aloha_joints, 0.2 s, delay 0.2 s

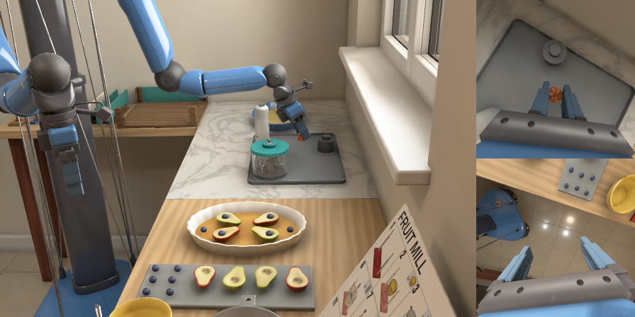R joints -12 34 80 1 -113 108, 610 -99 233, 2 1 -100, 100 -9 2, 94. L joints 57 10 86 -9 -72 -159, 326 661 80, 9 41 -91, 98 -21 0, 26. Torso joints 775. Base. Camera 1608 -216 671, -82 41 -40, 46 88 -5
[1.002, 0.174, 1.494, -0.154, -1.257, -2.768, 0.28, -0.212, 0.593, 1.404, 0.012, -1.976, 1.880, 1.00, 0.775, 0.000, 0.000, 0.000]

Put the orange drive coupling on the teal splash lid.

[0.815, 0.077, 1.784, -0.266, -1.512, -2.508, 0.00, -0.212, 0.592, 1.405, 0.012, -1.976, 1.880, 1.00, 0.775, 0.000, 0.000, 0.000]
